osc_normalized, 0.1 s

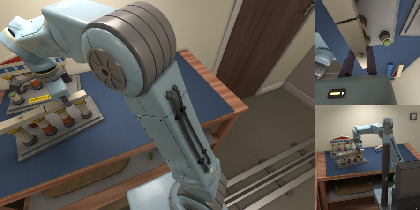R 459 304 140, 0 1 -100, 97 23 0, 29. Base. Camera 12 155 505, 61 -25 -75, -39 -92 0

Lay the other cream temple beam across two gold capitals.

[0.000, 0.000, 0.000, 0.000, 0.000, 0.000, 0.55, 0.000, 0.000, 0.000]
